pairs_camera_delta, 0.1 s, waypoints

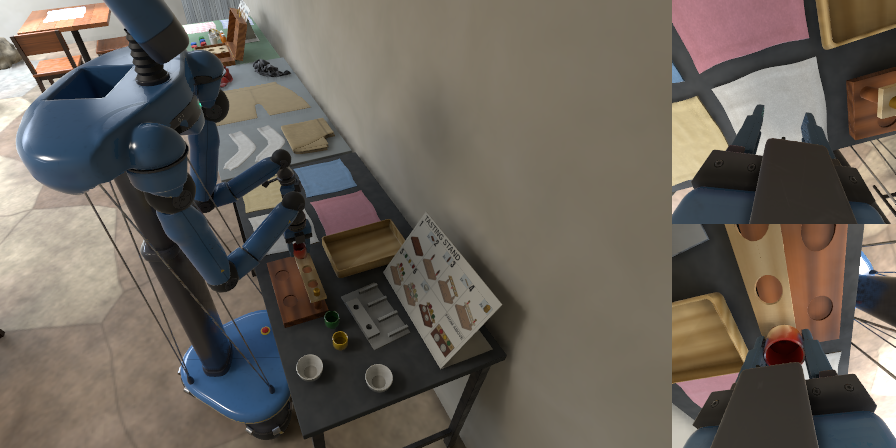R -132 95 1459, 3 74 68, -95 23 -22, 49. L -165 -73 1632, 17 75 64, -13 66 -74, 55. Base. Camera 2015, -3 -73 -68

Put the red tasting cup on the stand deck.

R: position x=+6 y=-3 z=+5 rotation rx=+0.4 ry=+0.4 rz=-0.5 grip=-6 | L: position x=+0 y=+0 z=+0 rotation rx=+0.0 ry=+0.3 rz=-0.1 | base forward=+0 left=+0 turn_left=+0.0
